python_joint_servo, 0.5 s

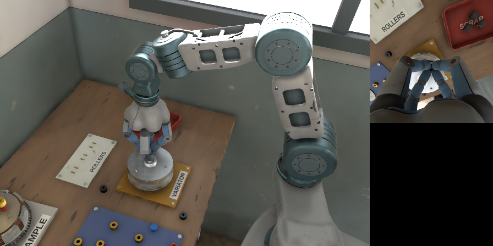R joints 64 -79 18 101 0 61 168, 502 -48 87, 0 0 -100, -89 -46 0, 12, tips 0 -16 156, 16 0 156, 0 15 156, -16 0 156. Torso joints 485. Camera 130 449 764, 34 -64 -69, -86 -52 5
arm.servo_j([1.120, -1.384, 0.316, 1.757, -0.007, 1.070, 2.930])
arm.gripper.move(0.012)
arm.move_thumb(0.000, -0.016, 0.156)
arm.move_index(0.016, 0.000, 0.156)
arm.move_middle(0.000, 0.015, 0.156)
arm.move_ring(-0.016, 0.000, 0.156)
torso.move(0.485)

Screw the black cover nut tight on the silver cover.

arm.servo_j([1.118, -1.382, 0.309, 1.750, -0.006, 1.084, 2.907])
arm.gripper.move(0.014)
arm.move_thumb(0.000, -0.018, 0.156)
arm.move_index(0.018, 0.000, 0.156)
arm.move_middle(0.000, 0.018, 0.156)
arm.move_ring(-0.018, 0.000, 0.156)
